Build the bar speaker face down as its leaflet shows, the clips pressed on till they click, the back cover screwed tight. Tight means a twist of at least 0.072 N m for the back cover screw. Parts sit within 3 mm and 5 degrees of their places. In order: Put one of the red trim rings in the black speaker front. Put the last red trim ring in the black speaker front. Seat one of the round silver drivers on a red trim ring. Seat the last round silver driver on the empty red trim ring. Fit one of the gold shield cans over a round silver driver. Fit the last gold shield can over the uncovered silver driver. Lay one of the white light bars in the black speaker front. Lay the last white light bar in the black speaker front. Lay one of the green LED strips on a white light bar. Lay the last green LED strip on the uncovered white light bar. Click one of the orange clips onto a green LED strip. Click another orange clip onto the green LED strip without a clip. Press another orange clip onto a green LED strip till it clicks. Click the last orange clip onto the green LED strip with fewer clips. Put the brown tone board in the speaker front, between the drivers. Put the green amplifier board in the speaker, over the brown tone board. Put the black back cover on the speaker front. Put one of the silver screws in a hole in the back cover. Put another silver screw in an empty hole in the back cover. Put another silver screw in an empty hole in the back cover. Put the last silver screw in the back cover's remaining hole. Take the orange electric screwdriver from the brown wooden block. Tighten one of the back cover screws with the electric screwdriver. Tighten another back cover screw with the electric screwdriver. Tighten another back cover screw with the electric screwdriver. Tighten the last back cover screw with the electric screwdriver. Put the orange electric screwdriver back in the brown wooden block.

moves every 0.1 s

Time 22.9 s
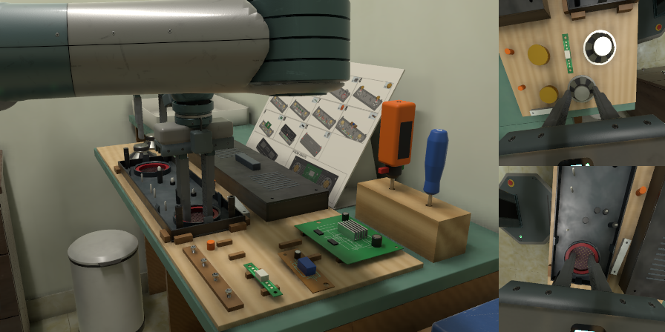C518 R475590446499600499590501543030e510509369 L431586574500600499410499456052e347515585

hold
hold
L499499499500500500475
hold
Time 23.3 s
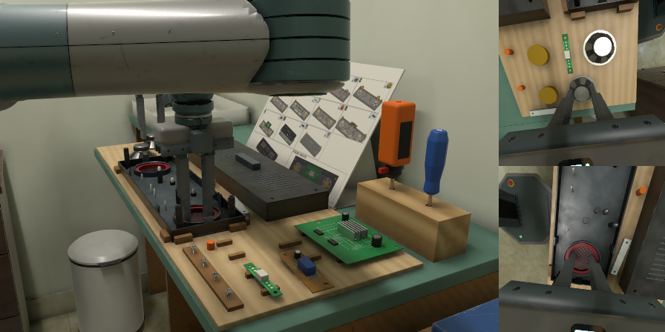C518 R475590446499600499590501543030e510509369 L431586574500600499410500456039e347516585

hold
hold
R500490499e500492499 L499491499
R500474499e499482498 L499476499
R502459497500501500500e498474493 L501459497
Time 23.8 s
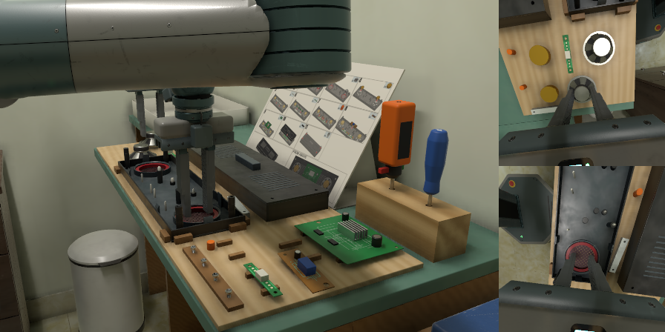C518 R476586446499600500590501543030e509507369 L431582574500600499410499456039e347515585

R505453494500503499500e497472489 L501448492
R510458489500508499500 L504450479
R514470485500515500500 L507463461
R518482482500521500540 L510477446
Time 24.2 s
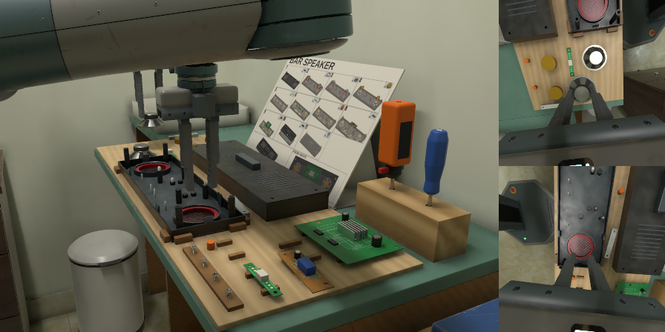C518 R479574443500600500594500534030e508499364 L433568567500600499410500456039e349509585

R522491479500524500540 L511488436
R524496478500526500540 L512494432500500500500e534496494
R525499477500526500540 L511497431e538496492
R525500476500526500500 L512499430e542496490
